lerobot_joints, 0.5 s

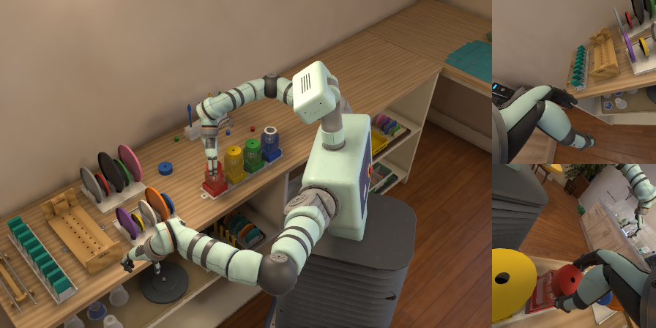R joints 80 51 -60 98 133 -81 -26, 473 -56 115, 0 1 -100, -29 96 1, 52, tips 12 6 105, 20 70 106, 6 70 106. L joints 66 114 -57 111 105 -57 48, 484 465 201, 0 0 -100, -99 -14 0, 60, tips 13 -3 104, 20 -75 105, 6 -76 105. Torso joints 188. Base. Camera -23 1183 1361, 21 -70 -68, -96 -29 0
{"right_j1.pos": 79.9, "right_j2.pos": 51.2, "right_j3.pos": -59.6, "right_j4.pos": 98.1, "right_j5.pos": 133.2, "right_j6.pos": -81.3, "right_j7.pos": -25.8, "right_grip.pos": 64, "right_thumb_x.pos": 12.3, "right_thumb_y.pos": 5.7, "right_thumb_z.pos": 104.5, "right_index_x.pos": 19.9, "right_index_y.pos": 70.3, "right_index_z.pos": 105.6, "right_middle_x.pos": 5.7, "right_middle_y.pos": 69.6, "right_middle_z.pos": 105.7, "left_j1.pos": 65.7, "left_j2.pos": 114.4, "left_j3.pos": -57.1, "left_j4.pos": 111.2, "left_j5.pos": 105.1, "left_j6.pos": -56.9, "left_j7.pos": 48.3, "left_grip.pos": 75, "left_thumb_x.pos": 12.9, "left_thumb_y.pos": -2.7, "left_thumb_z.pos": 104.4, "left_index_x.pos": 20.4, "left_index_y.pos": -75.0, "left_index_z.pos": 105.4, "left_middle_x.pos": 5.6, "left_middle_y.pos": -75.8, "left_middle_z.pos": 105.4, "t1.pos": 187.8, "forward.pos": 0.0, "left.pos": 0.0, "turn_left.pos": 0.0}

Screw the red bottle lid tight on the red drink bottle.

{"right_j1.pos": 82.7, "right_j2.pos": 60.0, "right_j3.pos": -67.0, "right_j4.pos": 117.4, "right_j5.pos": 93.5, "right_j6.pos": -62.1, "right_j7.pos": 34.0, "right_grip.pos": 42, "right_thumb_x.pos": 14.2, "right_thumb_y.pos": 27.4, "right_thumb_z.pos": 101.6, "right_index_x.pos": 18.9, "right_index_y.pos": 60.7, "right_index_z.pos": 104.4, "right_middle_x.pos": 5.3, "right_middle_y.pos": 58.6, "right_middle_z.pos": 103.2, "left_j1.pos": 65.7, "left_j2.pos": 114.3, "left_j3.pos": -57.1, "left_j4.pos": 111.1, "left_j5.pos": 105.1, "left_j6.pos": -56.9, "left_j7.pos": 48.3, "left_grip.pos": 75, "left_thumb_x.pos": 12.9, "left_thumb_y.pos": -2.4, "left_thumb_z.pos": 104.5, "left_index_x.pos": 20.4, "left_index_y.pos": -75.2, "left_index_z.pos": 105.4, "left_middle_x.pos": 5.5, "left_middle_y.pos": -76.3, "left_middle_z.pos": 105.4, "t1.pos": 187.7, "forward.pos": 0.1, "left.pos": 0.1, "turn_left.pos": 0.0}
